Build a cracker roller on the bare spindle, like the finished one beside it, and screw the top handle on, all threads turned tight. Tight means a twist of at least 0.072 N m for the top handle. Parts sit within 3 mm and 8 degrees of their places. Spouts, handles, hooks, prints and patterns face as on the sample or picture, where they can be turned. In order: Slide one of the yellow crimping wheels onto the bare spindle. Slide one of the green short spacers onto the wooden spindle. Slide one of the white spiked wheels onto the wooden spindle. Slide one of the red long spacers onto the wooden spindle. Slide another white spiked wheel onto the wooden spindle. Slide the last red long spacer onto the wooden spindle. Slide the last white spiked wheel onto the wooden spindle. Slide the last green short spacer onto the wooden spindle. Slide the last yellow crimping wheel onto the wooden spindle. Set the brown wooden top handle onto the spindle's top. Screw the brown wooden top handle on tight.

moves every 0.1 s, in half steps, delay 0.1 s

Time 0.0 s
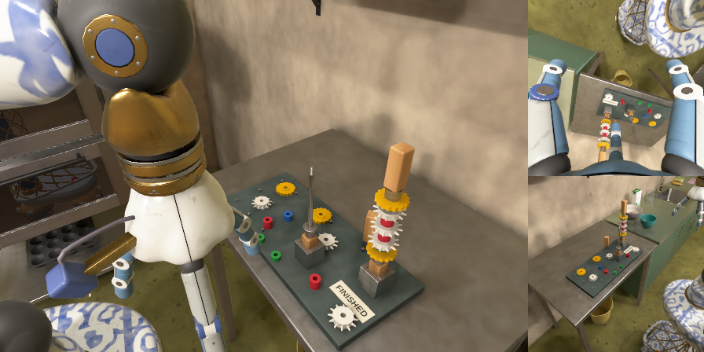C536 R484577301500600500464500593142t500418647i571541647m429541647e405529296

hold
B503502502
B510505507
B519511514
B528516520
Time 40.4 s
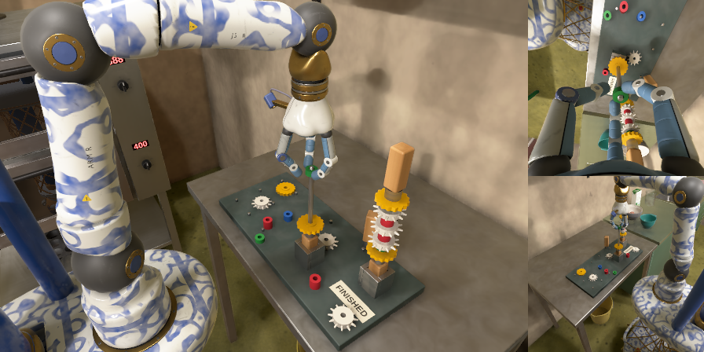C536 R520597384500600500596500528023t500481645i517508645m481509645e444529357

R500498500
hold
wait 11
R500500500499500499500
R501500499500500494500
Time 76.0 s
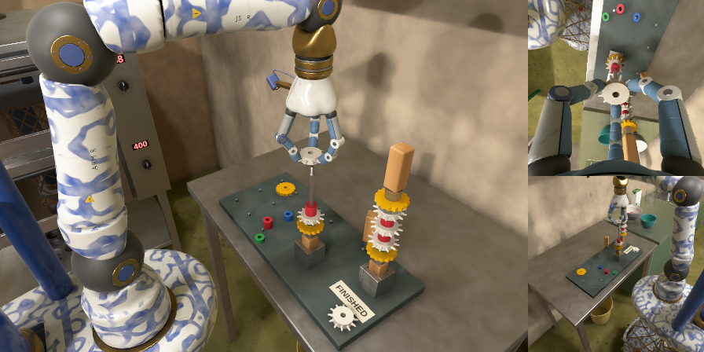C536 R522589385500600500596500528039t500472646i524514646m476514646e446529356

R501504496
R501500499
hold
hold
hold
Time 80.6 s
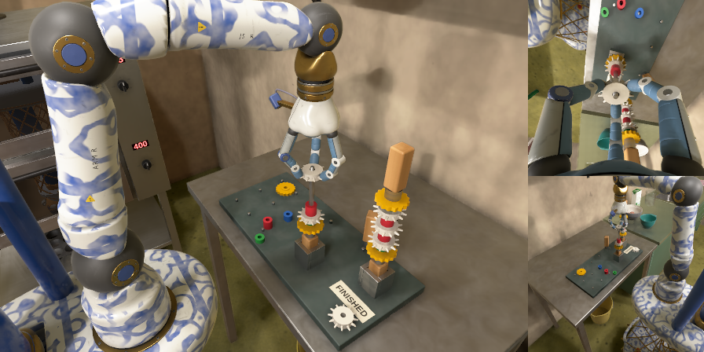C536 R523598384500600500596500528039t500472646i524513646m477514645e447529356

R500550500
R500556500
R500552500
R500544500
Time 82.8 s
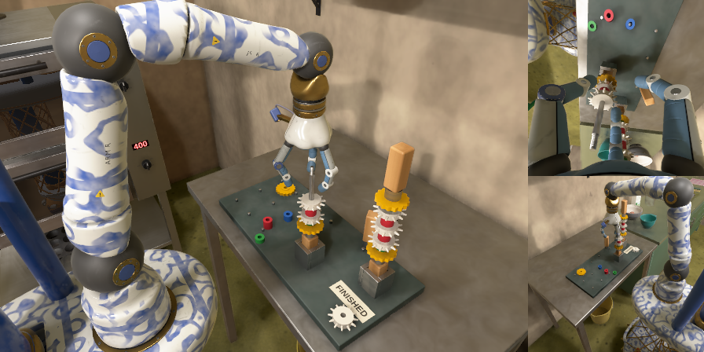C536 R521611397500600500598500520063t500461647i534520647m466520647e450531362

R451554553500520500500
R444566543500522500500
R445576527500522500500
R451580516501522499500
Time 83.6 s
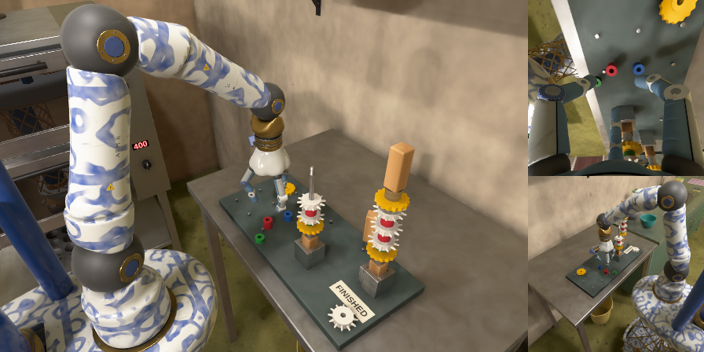C536 R501639412500600500599500489063t500461647i534520647m466520647e448532369

R490530501
R497520500
R500510500
hold
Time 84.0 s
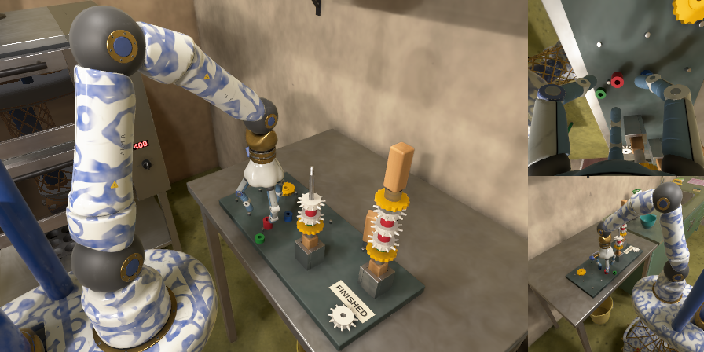C536 R498646413500600500599500485063t500461647i534519647m466520647e449533372

hold
hold
hold
R501508499t500506500i495497500m505497500
R501516499t500512500i490494500m510494500
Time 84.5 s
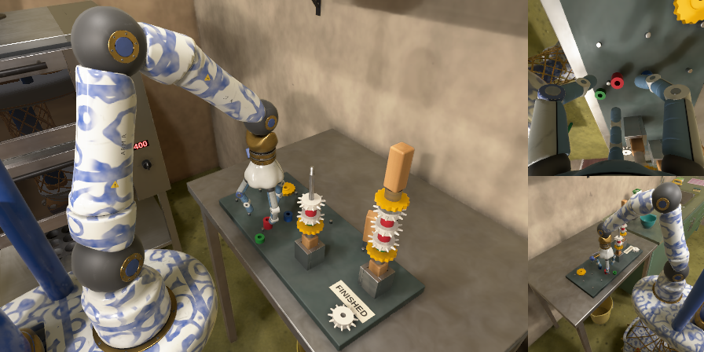C536 R498647413500600500599500485062t500461647i534519647m466520647e450533372

R501520499t500512500i489494500m511494500
R503520500t500503499i496498499m503498499
R501520501t500506498i492495497m508495497
R500522500t500501500i499500500m501500500
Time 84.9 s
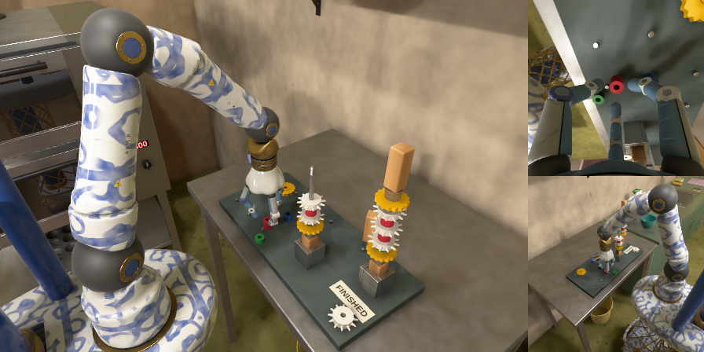C536 R499651413500600500599500485040t500472646i524514646m475514646e451534375

R500520500t500504499i495497499m505497499
R500516500t500507498i492495497m508495497
R500510500t500500501i500500501m500500501
Rt500500501i499500501m500500501
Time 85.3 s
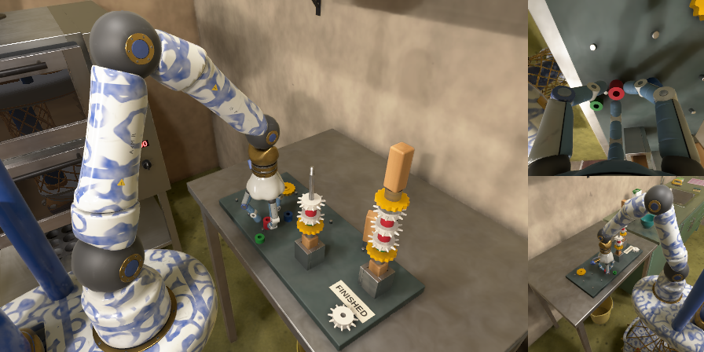C536 R499655413500600500599500485025t500478645i517510644m482510644e453535377

Rt500497501i504503502m496503502
Rt500499501
Rt500502501i499499501m501500501
Rt500508500i493496500m507496500
Rt500512500i490494500m510494500
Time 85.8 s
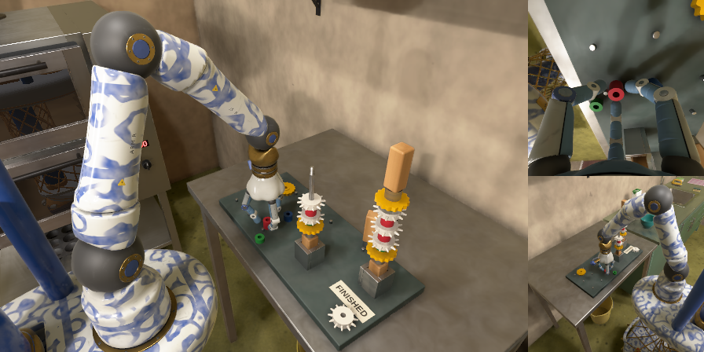C536 R499656413500600500599500485032t500476647i520512646m479512646e453536378

Rt500503499i497498499m502498499
Rt500504497i494496496m506496496
Rt500508495i489493493m511493493
R500498500t500510495i488493493m513493493
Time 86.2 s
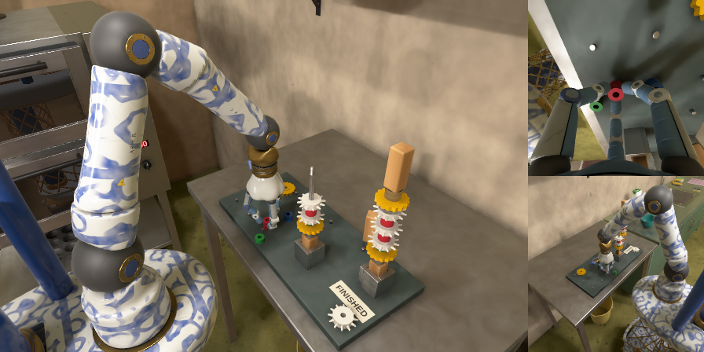C536 R499655413500600500599500485020t500482646i515509646m484509646e453536378

R500486500m512494494
R501472499
R506456494500498500500
R511440491500494500500
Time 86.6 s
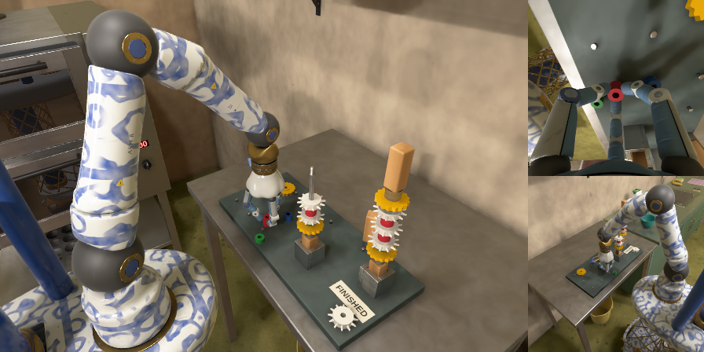C536 R499653413500600500599500485018t500483646i514508646m485509645e452535376

R521426484500488500500
R527414479500484500500
R530406476500482500500
R528404477500484500500
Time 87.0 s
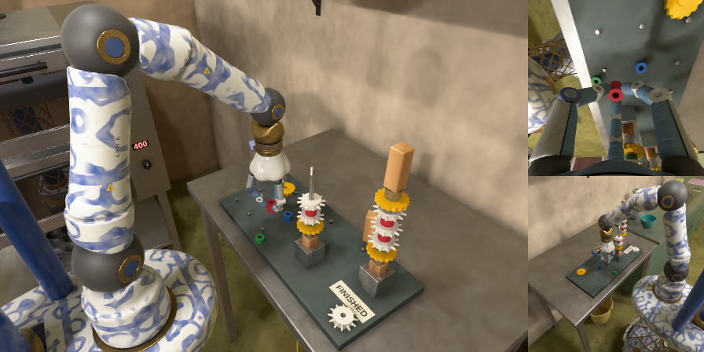C536 R503637410500600500600500493018t500483646i514508646m485509645e448531367

R528404477499484501500
R530404476499482501500
R531404474500482500500
R531406469500482500500
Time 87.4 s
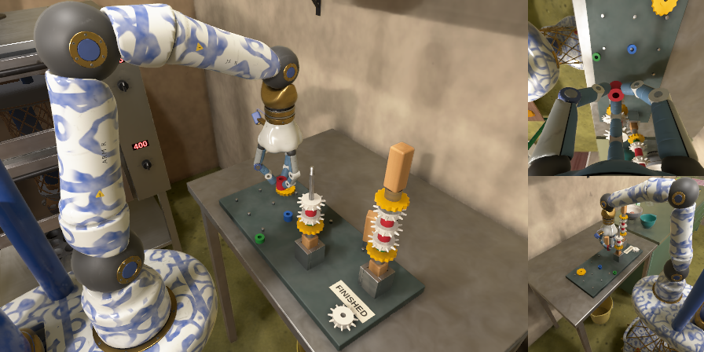C536 R509616404500600501600500506018t500483646i514508646m485509645e445529360

R532412462497484500500
R535422453497484500500
R532438450500486500500
R529452450500488500500
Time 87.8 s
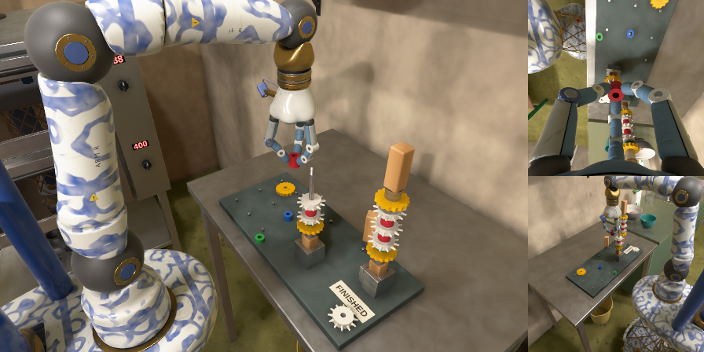C536 R516596396500600500598500519018t500483646i514508646m485509645e445529356

R525466455499490501500
R520478463499492501500
R514492474
R508502483499498499500
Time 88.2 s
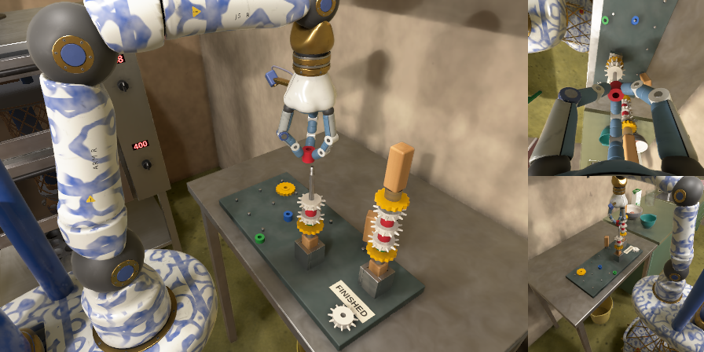C536 R521588386499600500596501527018t500483646i514508646m485509645e446529356

hold
hold
hold
hold
hold
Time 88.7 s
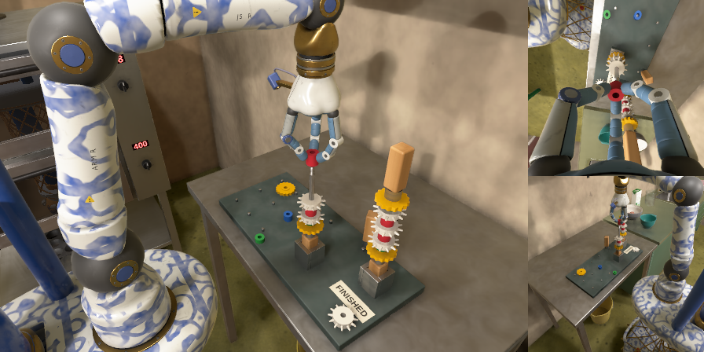C536 R522588384500600500596500528018t500483646i514508646m485509645e446529355

R501502501
R501504501
R500506503
R500506503m511493494
R500506503
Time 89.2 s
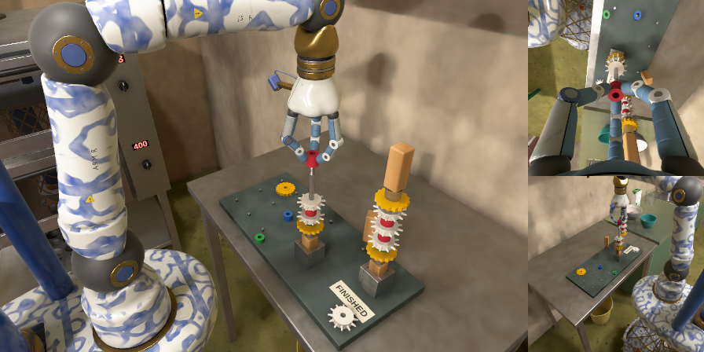C536 R523589385500600500596500528018t500483646i514508646m485509645e447529356

R500508500
R500510500
R500510500
R500510500
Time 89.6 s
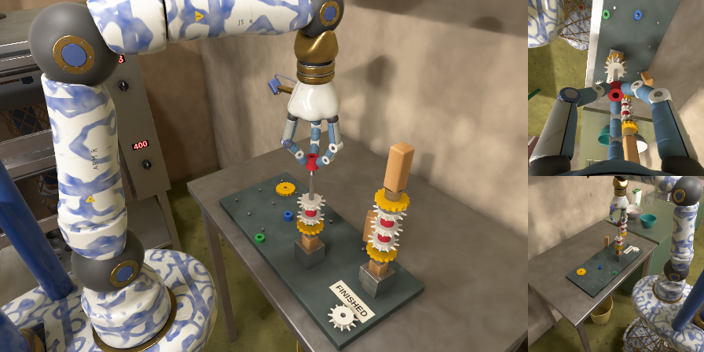C536 R523591385500600500596500528018t500483646i514508646m485509645e447529356

R500510500
R500510500
R500510500
R500510500
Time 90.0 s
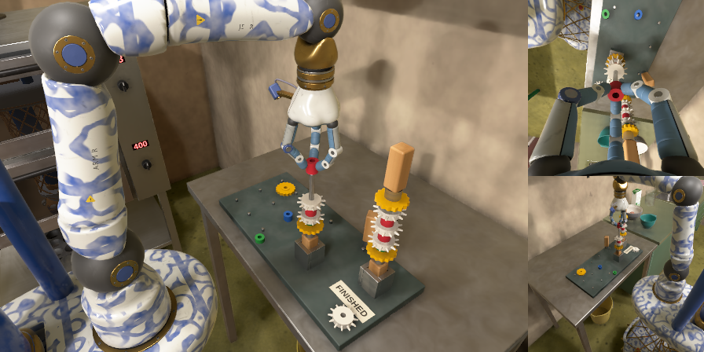C536 R523594385500600500596500528018t500483646i514508646m485509645e447529356

R500510500
R500508500
R500504500
hold
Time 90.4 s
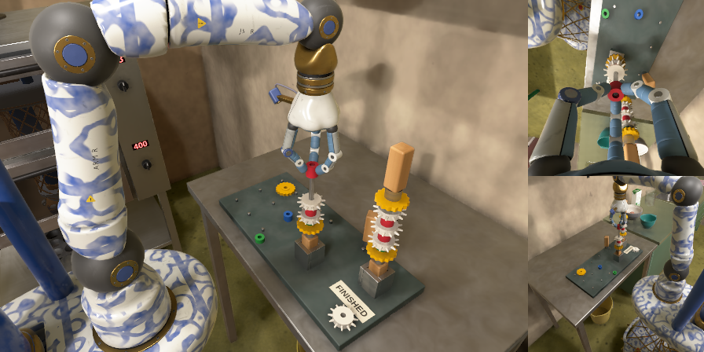C536 R523596385500600500596500528018t500483646i514508646m485509645e447529356

hold
R500514500
R500528500
R500538500
R500544500
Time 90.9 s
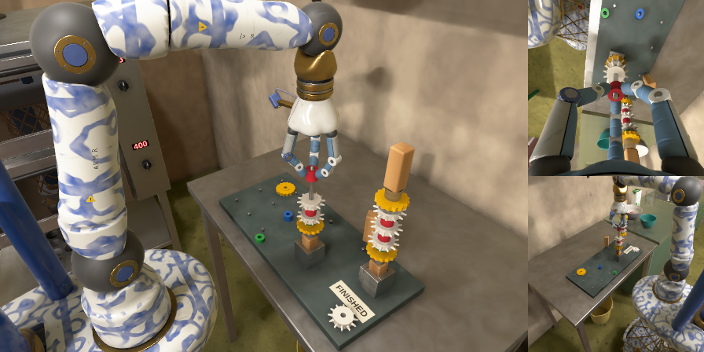C536 R523599385500600500596500528018t500483646i514508646m485509645e447529356

R500540500
R500534500
R500524500
R500516500
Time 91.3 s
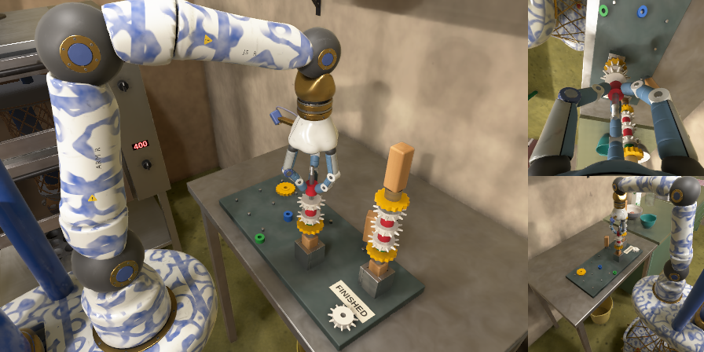C536 R523608385500600500596500528018t500483646i514508646m485509645e448529357

R500508500
hold
hold
Rt500507497i491495496m509495496
Rt500502499i497498499m503498499
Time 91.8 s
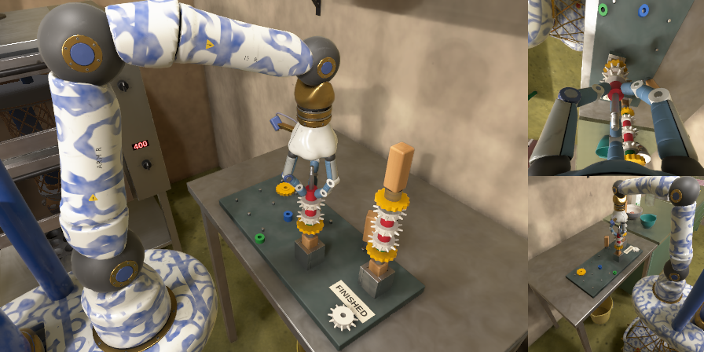C536 R523610385500600500596500528018t500483646i514508646m485509645e448529357

Rt500499500i501500500m499500500
R500498500t500499500i501501500m499501500
R500486500t500498500i501501500m499501500
R501476496t500498500i502501500m498501500
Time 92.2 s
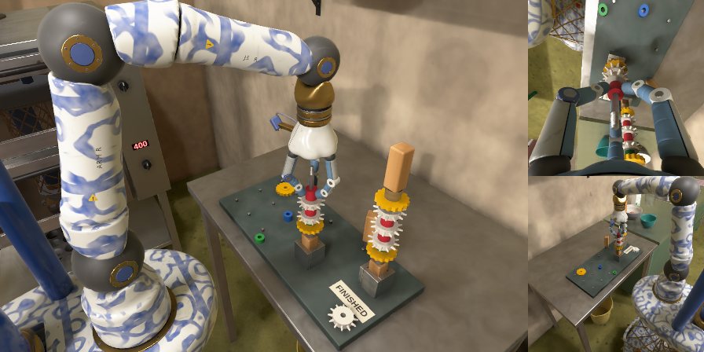C536 R523609385500600500596500528022t500481646i516509646m483509646e448529357

R513480479500504500500t500494500i505503500m495503500
R524490459500506500500t500489500i511506500m490506500
R531512443500508500500t500484500i515508500m486508500
R532534433500510500500t500486500i513508500m487508500
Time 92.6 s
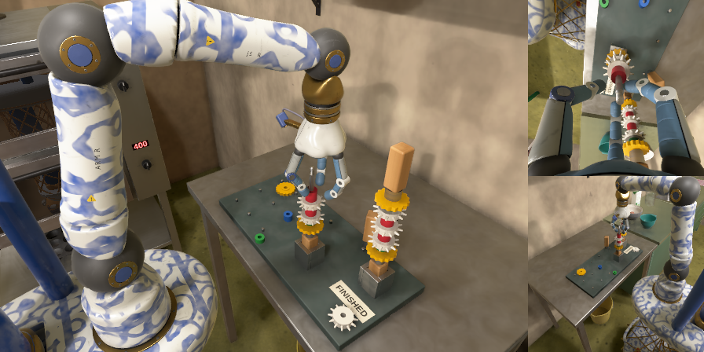C536 R526606379500600500597500525039t500472646i523513646m476514646e449529356

R521552428500510500500i509505500e516504507
R508566426500510500500
R502574432500512500500
R508580438499512499500
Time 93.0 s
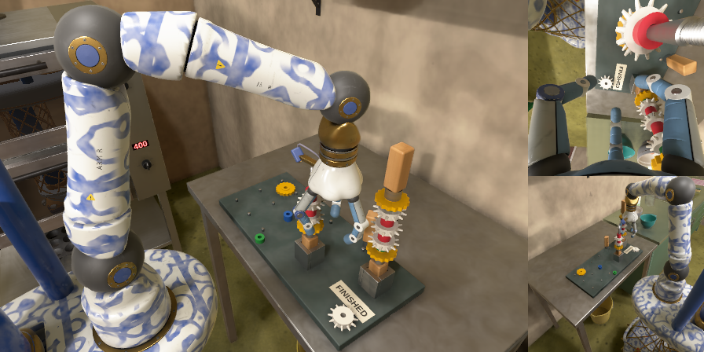C536 R530619363499600501599501517063t500460646i534520646m466520646e452530358

R511584446499512499500
R511582452499512499500
R511572455500512500500
R514562460500510500500
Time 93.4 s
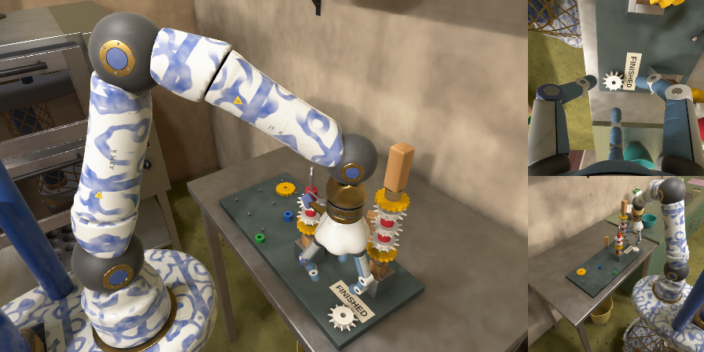C536 R532637351499600500600501508064t500460646i535520646m465520646e461533360

R513552470499508499500
R508542480499506499500
R504530490
R501520496
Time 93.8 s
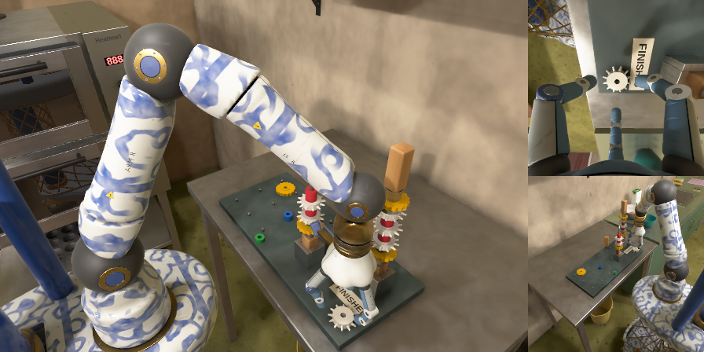C536 R534648345499600500600501502064t500460646i535520646m465520646e470537362

R500510500
hold
hold
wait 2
R501512501
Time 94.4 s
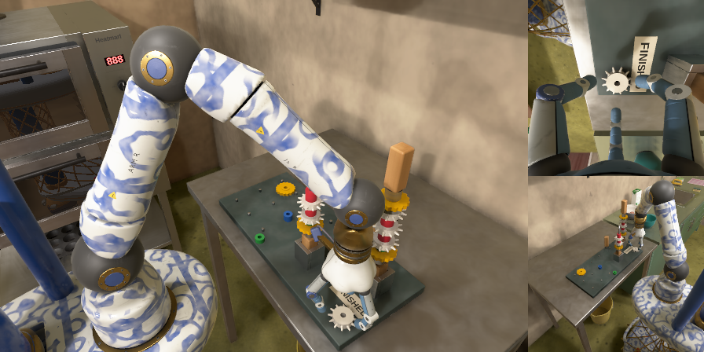C536 R534650345500600500600500502064t500460646i535520646m465520646e471538362

R503524503
R501530501
R499530501
R499524501501500499500
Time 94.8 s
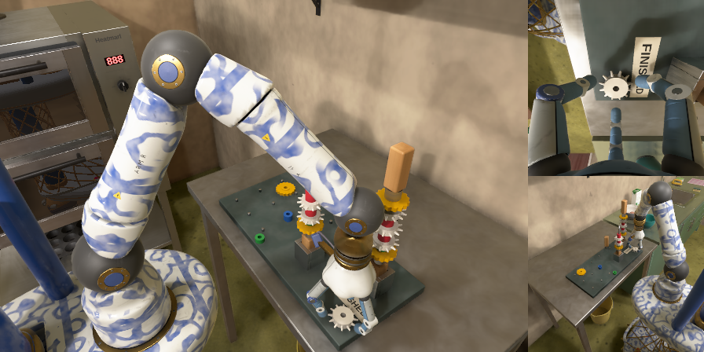C536 R534655346499600500600501502064t500460646i535520646m465520646e474540363

R500518500
hold
hold
hold
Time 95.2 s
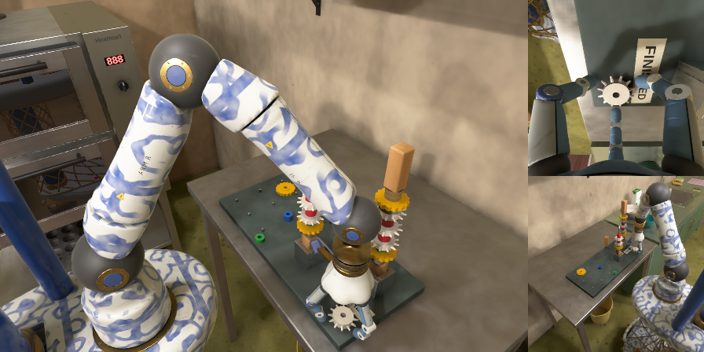C536 R534658346500600501600500502064t500460646i535520646m465520646e476541363

R500500500t500505500i496498500m504497500
Rt500510500i491495500m509495500
Rt500511500i490494500m510494500
Rt500511500i490494500m510494500
Rt500506500i496498500m504498500
